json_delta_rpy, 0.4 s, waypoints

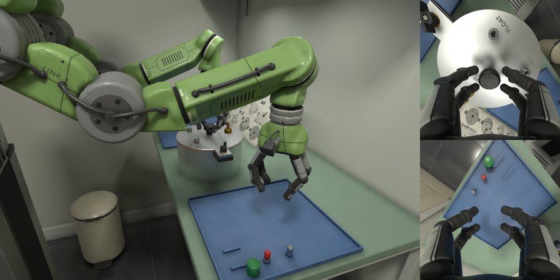R 470 -280 148, 0 1 -100, -56 83 1, 39, tips 18 -28 147, 18 27 147, -18 28 146, -18 -28 146. L 488 97 155, 0 0 -100, -60 80 1, 40, tips 19 28 147, 18 -28 147, -18 -28 147, -18 28 146. Base. Camera 141 -639 465, 39 83 -41, 90 -43 -1

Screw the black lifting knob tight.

{"right": {"position": {"x": 0.0, "y": 0.1, "z": 0.0}, "thumb": {"thumb_x": 0.0, "thumb_y": 0.4, "thumb_z": 0.0}, "index": {"index_x": 0.0, "index_y": -0.4, "index_z": -0.1}, "middle": {"middle_x": 0.0, "middle_y": -0.3, "middle_z": -0.1}, "ring": {"ring_x": 0.0, "ring_y": 0.3, "ring_z": -0.1}}, "left": {"position": {"x": 0.2, "y": 0.1, "z": -0.1}, "rotation": {"roll": -0.2, "pitch": -0.4, "yaw": 55.9}, "thumb": {"thumb_x": 0.0, "thumb_y": 0.3, "thumb_z": -0.1}, "index": {"index_x": 0.0, "index_y": -0.1, "index_z": 0.1}, "middle": {"middle_x": 0.0, "middle_y": -0.6, "middle_z": 0.0}, "ring": {"ring_x": 0.0, "ring_y": 0.3, "ring_z": 0.0}}}
